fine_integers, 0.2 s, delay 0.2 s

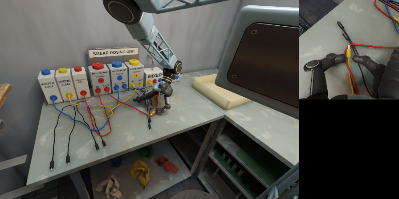R 549 -82 823, -15 60 -79, 94 33 7, 18, tips 0 -22 158, 30 125 157, 0 19 160, -30 124 157. Camera 119 391 1332, 59 -58 -56, -67 -74 7
54945,-8151,82296,-14658,-21229,-5864,1806,0,-2210,15754,3034,12492,15683,0,1927,16005,-3034,12420,15662

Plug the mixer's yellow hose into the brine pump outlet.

54960,-7955,80787,-14677,-21274,-5788,1832,0,-2200,15759,3034,12507,15682,0,1919,16010,-3034,12541,15592
